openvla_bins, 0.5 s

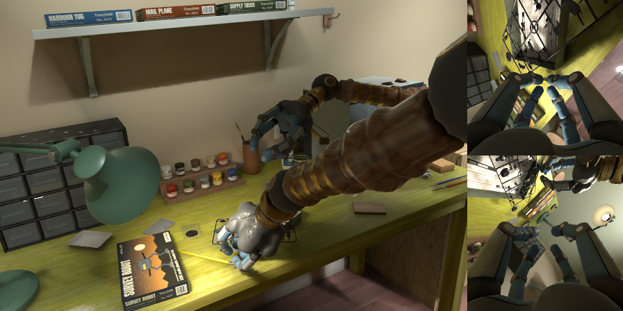R 77 -19 988, -70 65 -30, -47 -73 -50, 41, tips 0 -30 178, 31 0 179, 0 31 179, -31 0 179. L 9 236 879, -34 60 72, 94 24 25, 18, tips 0 19 179, 19 0 179, 0 -19 179, -19 0 179. Camera 574, -8 -93 -35

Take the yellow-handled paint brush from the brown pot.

129 130 129 128 128 128 54 128 128 128 128 128 128 128 128 128 128 128 128 128 130 128 128 128 128 23 128 128 128 128 128 128 128 128 128 128 128 128
